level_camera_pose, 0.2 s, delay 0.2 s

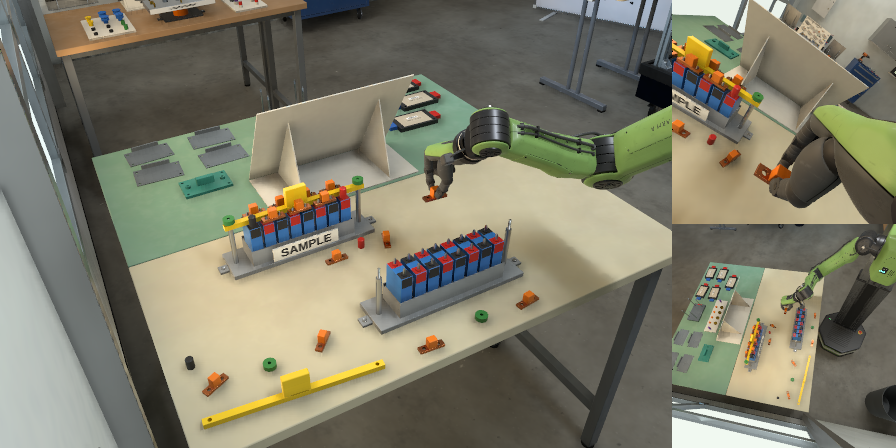R 176 695 1030, -6 100 7, -42 -9 90, 3, tips 16 34 124, 16 58 126, 6 46 62, -10 43 56. Base. Camera 879, -3 60 80, 100 4 0
R544674508494600507458491590003t500500500i500500500m500500500r500500500 B500500500

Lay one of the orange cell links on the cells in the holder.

R545674509499600503470497595000t501516495i503484494
